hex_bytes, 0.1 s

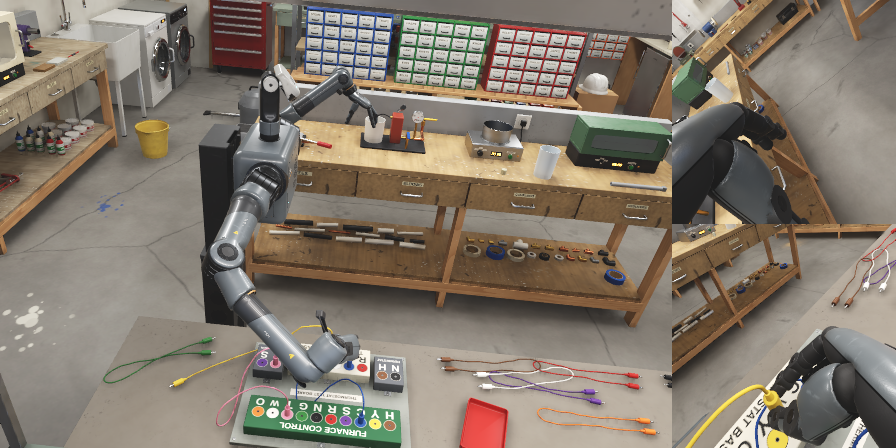R 74 1037 1037, -37 69 62, 92 19 34, 1, tips 16 34 124, 24 58 125, 6 45 63, -14 43 56. L 173 826 2167, 0 100 0, -100 0 8, 96, tips 17 13 122, 29 -106 123, 6 -107 125, -18 -107 121. Base. Camera 1185, 4 53 85, 100 -8 0

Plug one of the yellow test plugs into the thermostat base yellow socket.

764832896800800800FFF800800800800800800800800800800800800800800800800800800000800800800800800800800800800800800800800800800
